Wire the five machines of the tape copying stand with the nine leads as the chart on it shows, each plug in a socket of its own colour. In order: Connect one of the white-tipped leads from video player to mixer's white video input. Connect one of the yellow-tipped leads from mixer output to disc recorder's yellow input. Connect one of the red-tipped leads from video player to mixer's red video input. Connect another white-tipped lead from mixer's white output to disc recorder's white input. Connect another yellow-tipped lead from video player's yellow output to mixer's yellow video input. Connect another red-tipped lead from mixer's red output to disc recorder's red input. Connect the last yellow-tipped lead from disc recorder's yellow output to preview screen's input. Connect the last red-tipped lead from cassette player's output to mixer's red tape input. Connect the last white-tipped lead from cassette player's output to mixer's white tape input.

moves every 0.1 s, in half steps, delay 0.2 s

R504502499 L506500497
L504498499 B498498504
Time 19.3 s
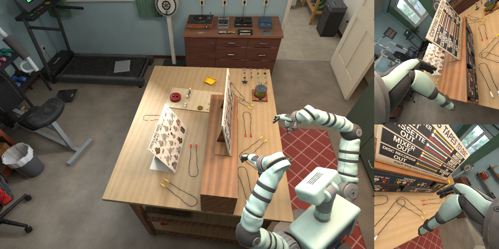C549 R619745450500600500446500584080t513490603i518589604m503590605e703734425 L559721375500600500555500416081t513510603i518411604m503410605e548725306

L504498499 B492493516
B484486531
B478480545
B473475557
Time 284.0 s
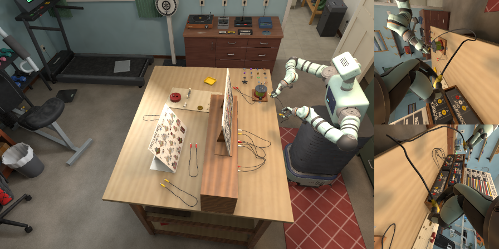C549 R654807585438574527460500408002t515528590i515548592m506538553e716786658 L651797519431571511484500401003t514472590i516452592m505462553e704756425

R536470551500474503500
R524478536500482503500
R515486521501488501500
Rt501508497i502492496
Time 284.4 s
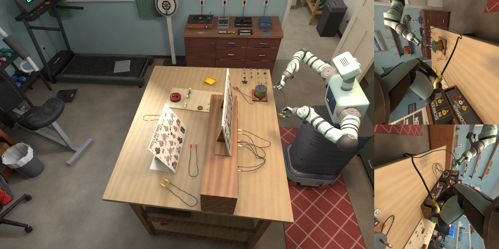C549 R662799596432572514481500402002t515528590i515548591m506538553e737776671 L651797519431571511484500401003t514472590i516452592m505462553e704756425

R503500503t501505498i501494497
Rt500504499i500495498
hold
hold
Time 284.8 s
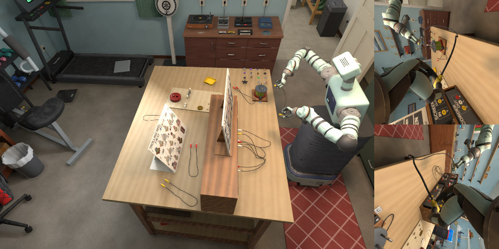C549 R663797598431571511484501401002t515528590i516548592m506538553e742773672 L651797519431571511484500401003t514472590i516452592m505462553e703756425

Rt501505498
R501502499 L501502499
hold
R503502497 L503502497
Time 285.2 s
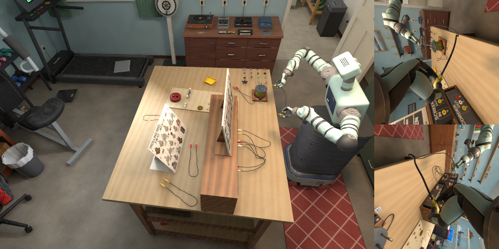C549 R663797598431571511484501401002t515528590i515548592m506538553e742773672 L651797519431571511484500401003t514472590i516452592m505462553e703756425

hold
L503502500
hold
hold
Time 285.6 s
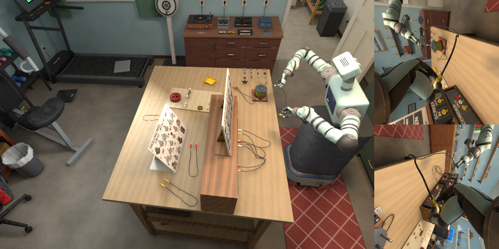C549 R663797598431571511484501401002t515527590i515548592m506538553e741773672 L651797519431571511484500401003t514472590i516452592m505462553e704756424

Lt502496499i501505497
Le494514500
Le492528497
Le489534500
Le489534500
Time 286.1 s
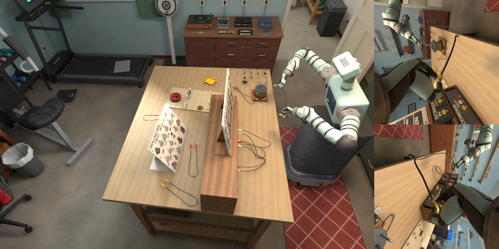C549 R663797598431571511484501401002t515527590i515548592m506538553e741773672 L651797519431571511484500401003t515472591i516452591m505462553e703758424

Le487536498
Le490540501
hold
hold
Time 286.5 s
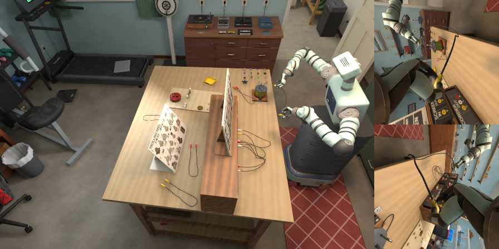C549 R663798598431571511484501401002t515527590i515548592m506538553e741773672 L651797519431572511484500401003t516472591i516452591m505462553e702765423

hold
R503502500
B501502501
B505508502
